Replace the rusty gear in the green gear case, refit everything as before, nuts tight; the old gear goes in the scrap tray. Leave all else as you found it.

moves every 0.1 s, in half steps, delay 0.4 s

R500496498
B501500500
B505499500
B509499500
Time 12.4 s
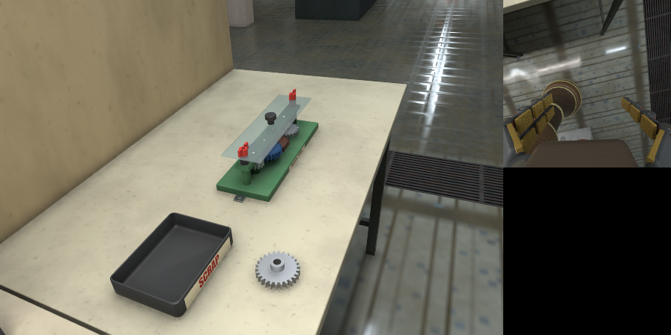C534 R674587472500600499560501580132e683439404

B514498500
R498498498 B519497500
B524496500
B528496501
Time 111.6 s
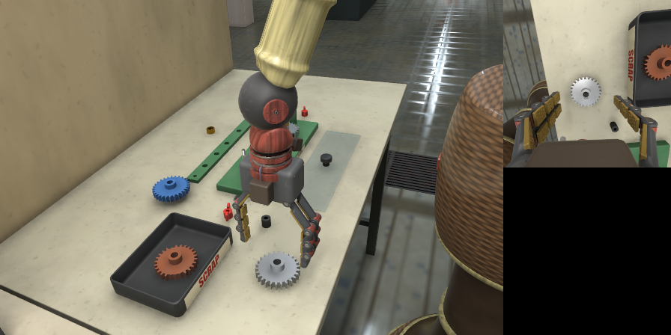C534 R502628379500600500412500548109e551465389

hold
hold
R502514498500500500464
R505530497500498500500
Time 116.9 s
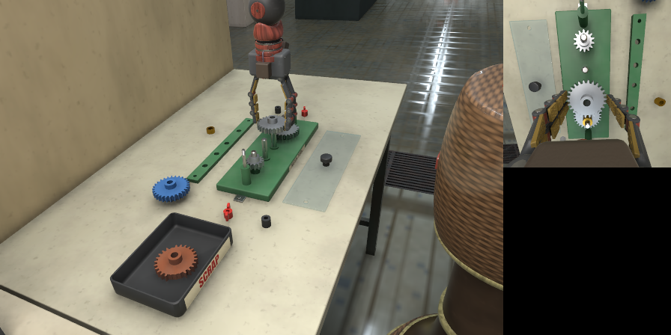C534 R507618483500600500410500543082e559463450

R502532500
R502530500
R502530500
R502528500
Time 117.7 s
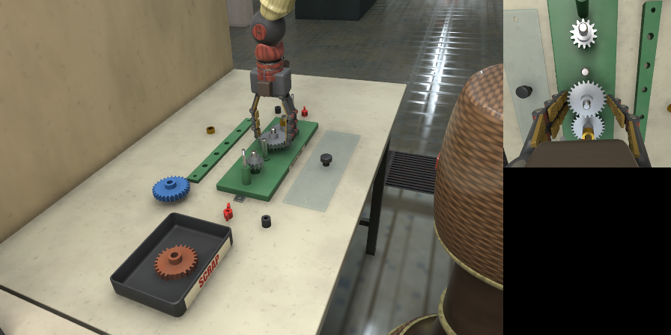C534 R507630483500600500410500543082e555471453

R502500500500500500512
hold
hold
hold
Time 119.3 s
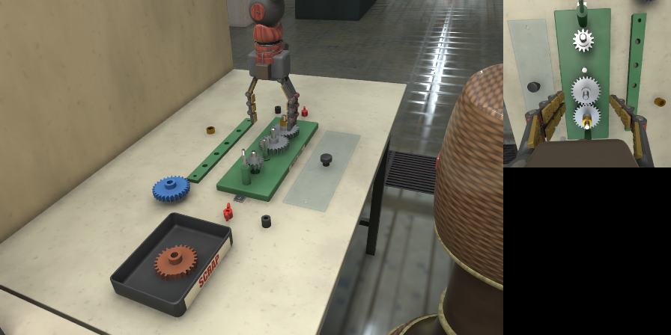C534 R506616483500600500410500543094e559463450

R416496570
R416498568
R416502568
R419512567
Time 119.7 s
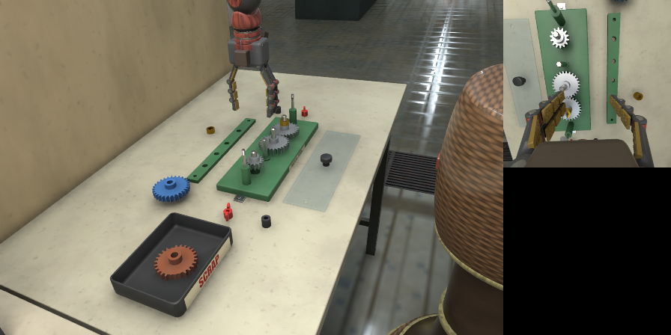C534 R492612495501600500410501543094e556467454

R423528566
R428548561
R445562548
R468570528
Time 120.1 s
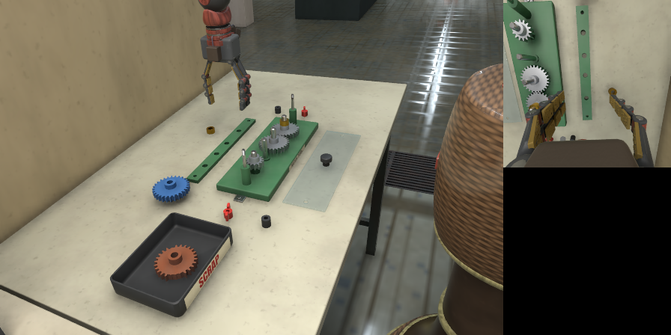C534 R474613509501600499410501543094e547481460

R487560512
R500542502
R504522501
R504512499
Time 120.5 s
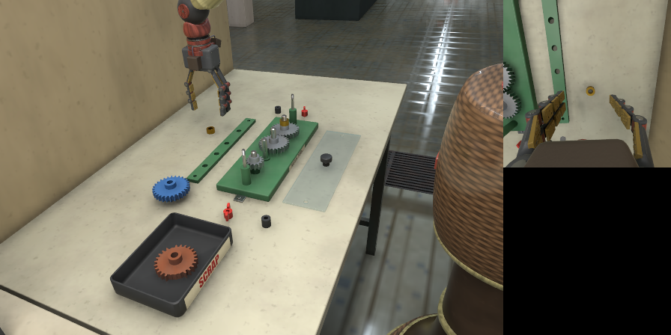C534 R461624520501600499410502543094e539505467

hold
R502502498
hold
hold
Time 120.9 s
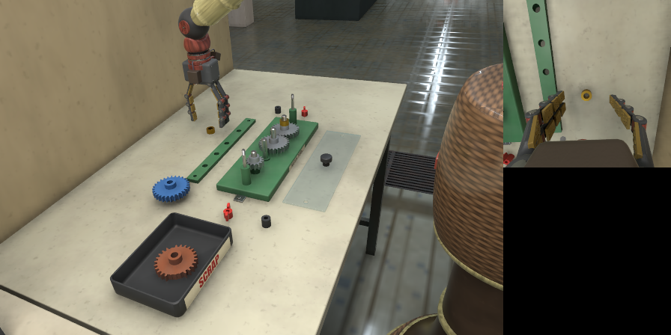C534 R459632521500600500410500543094e538515468

hold
hold
hold
R506494499
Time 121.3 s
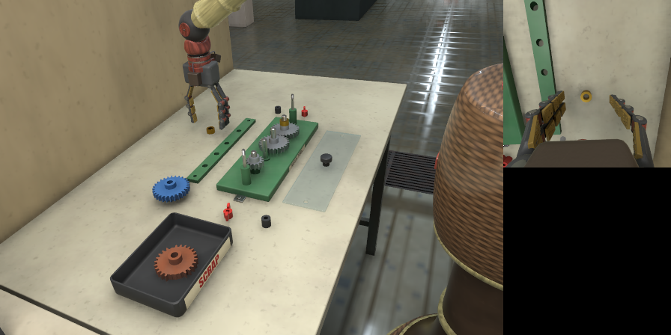C534 R459633521500600500410500543094e538516468

hold
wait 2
R504506499500500500460
R506514499500500500460
R506518499500500500460
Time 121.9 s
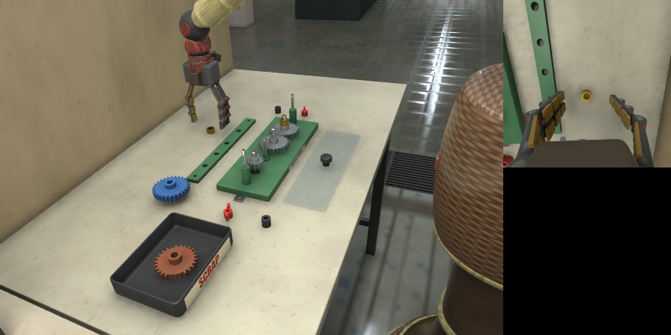C534 R460633521500600500410500543094e538515468

R504512499
R504506499
R504502499500500500460
R504498499500500500460
R504498499500500500460
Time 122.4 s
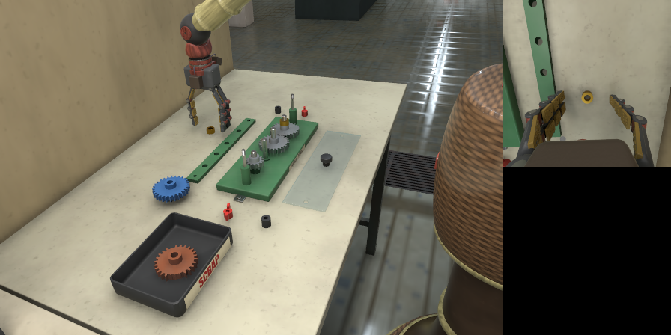C534 R460636521500600500410500543093e538517468

R504496499500500502460
R504496499500500502462
hold
hold
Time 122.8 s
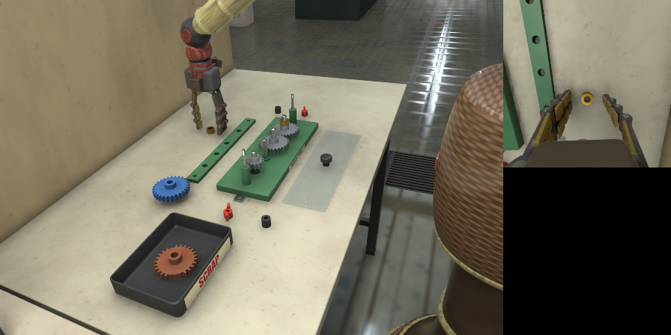C534 R460637521500600500410500543062e537519468

hold
hold
hold
hold
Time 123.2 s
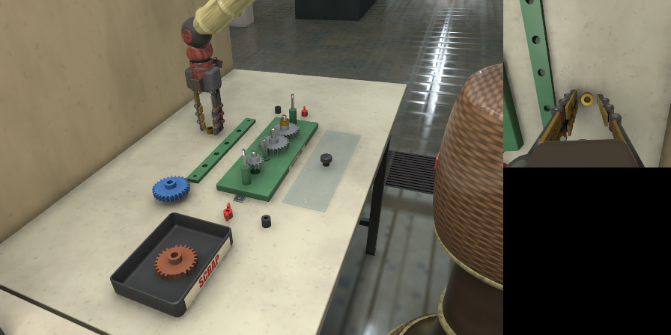C534 R460638521500600500410500543038e538518468

hold
hold
hold
R504492501
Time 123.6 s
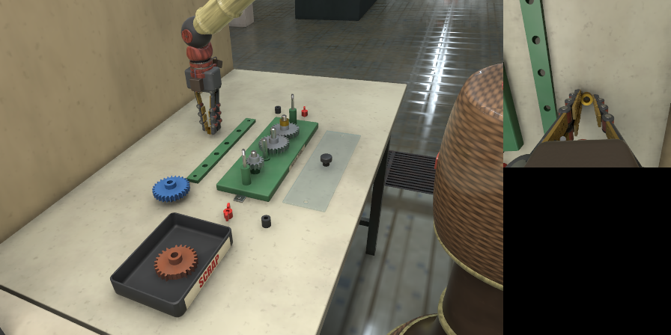C534 R460638521500600500410500543024e538518468

R504478501
R504456499
R509426494
R519406486
R536402475
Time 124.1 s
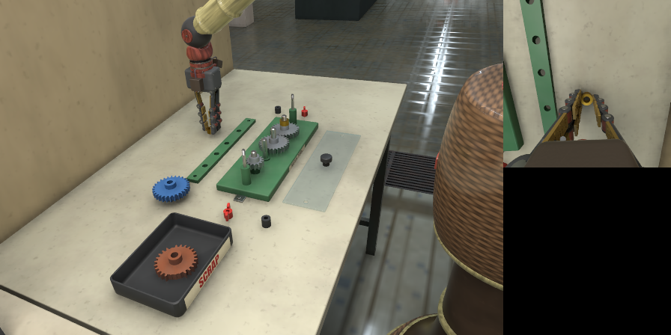C534 R460637521500600500410500543024e538518468

R551410462
R568432449
R578448441
R585470434
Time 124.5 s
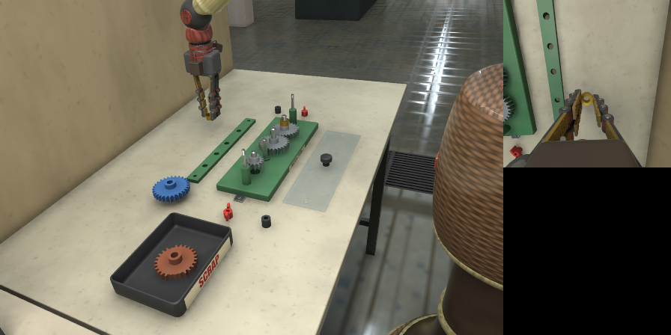C534 R462623519499600500410499543024e540505467

R586482432
R588494432
R590498433
R590502433
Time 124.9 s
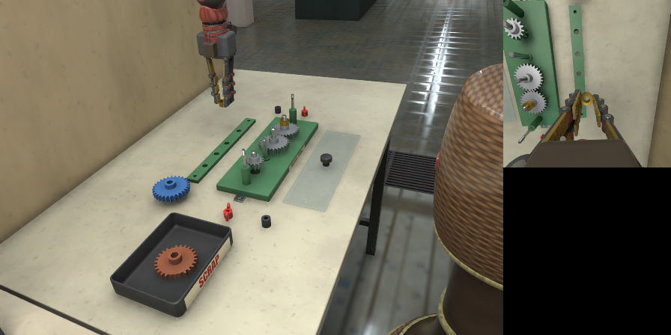C534 R475610509499600500410499543024e547482461

R586506432
R573512442
R558518455
R536522475
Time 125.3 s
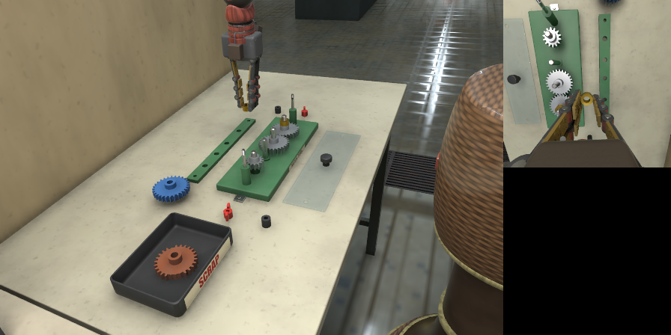C534 R493609495499600500410499543024e556467454

R517522489
R504516499
R504508501
hold
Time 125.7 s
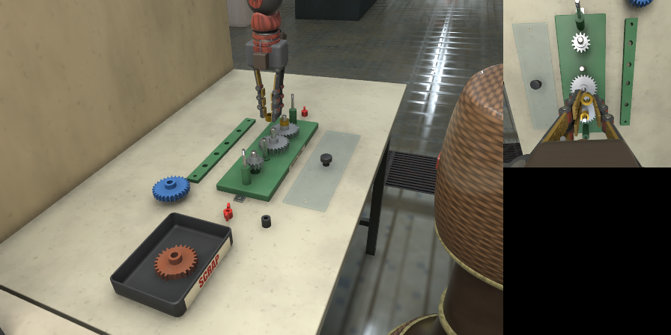C534 R506613484499600500410499543023e561460449

R504496499
hold
hold
hold
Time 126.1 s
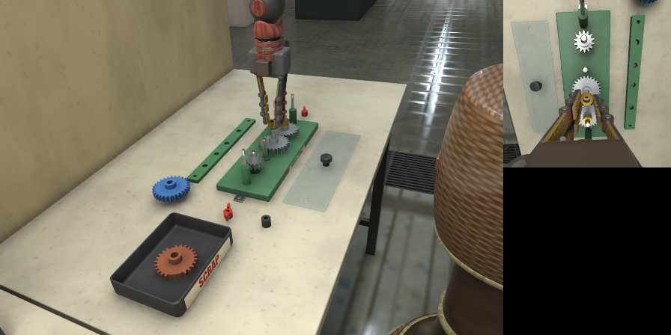C534 R507616483500600500410500543023e560462450

hold
hold
R502498502
hold
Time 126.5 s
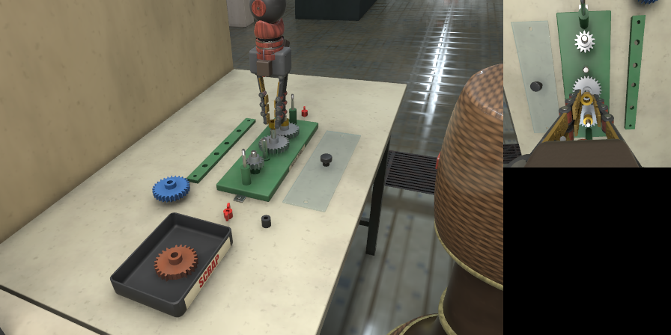C534 R507616483500600500410500543023e560462450

hold
hold
hold
R504498499
R505502497
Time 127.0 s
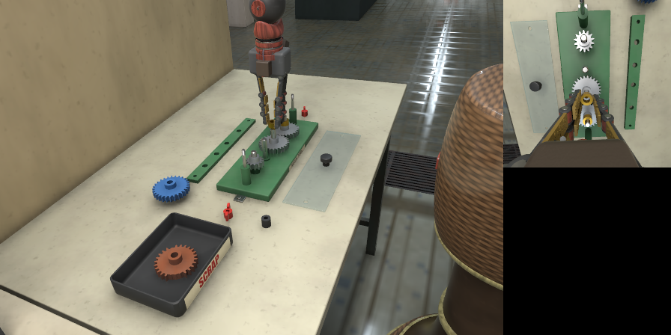C534 R507616483500600500410500543023e560462450

R503510496
R502516498
R502526500
R504534501
R504528501
